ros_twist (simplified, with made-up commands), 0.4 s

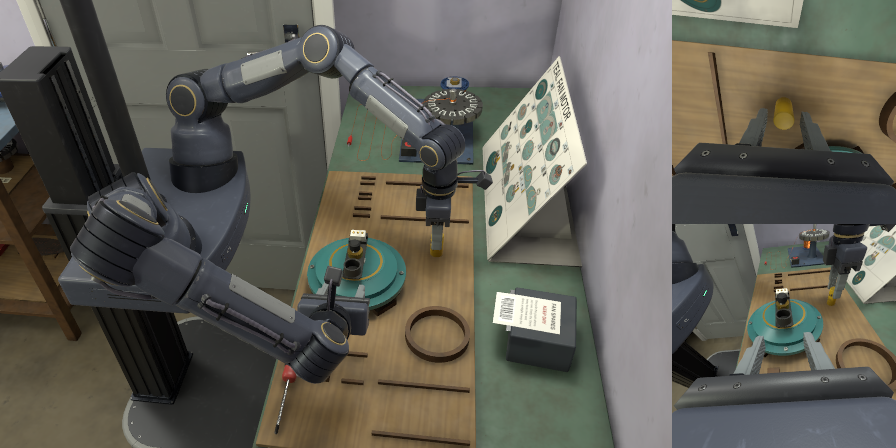R 454 -254 142, 1 91 -42, 100 -1 0, 52. L 614 -7 61, 1 0 -100, 0 -100 0, 44. Base. Camera 605 -986 958, -15 74 -66, 99 15 -6

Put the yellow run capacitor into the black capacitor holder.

right_twist: {linear: {x: 0.000, y: 0.000, z: 0.000}, angular: {x: 0.00, y: 0.00, z: 0.00}}
right_gripper: {position: 0.052}
left_twist: {linear: {x: -0.001, y: 0.002, z: -0.003}, angular: {x: 0.00, y: 0.00, z: 0.00}}
left_gripper: {position: 0.004}
cmd_vel: {linear: {x: 0.000, y: 0.000}, angular: {z: 0.000}}
